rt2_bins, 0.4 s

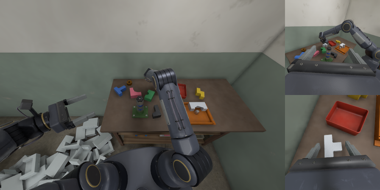R 642 -302 52, 10 -64 -76, -99 -15 -1, 86. L 317 176 347, 45 -88 -13, -88 -46 10, 110. Camera 48 -12 700, 62 -11 -77, -17 -99 0

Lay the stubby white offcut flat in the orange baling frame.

0 128 128 122 128 128 128 126 128 128 128 128 128 128 0
